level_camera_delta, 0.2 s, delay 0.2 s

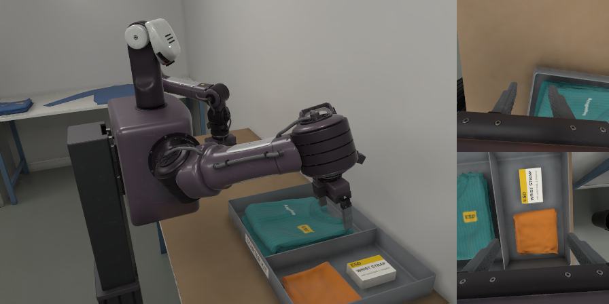R 262 570 851, 20 98 7, 31 0 -95, 110. L -55 622 1280, 0 100 0, 93 0 36, 51. Base. Camera 1645, -2 40 92, 100 5 0

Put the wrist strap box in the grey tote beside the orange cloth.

R487494496500500500500 L501500500 B500500500
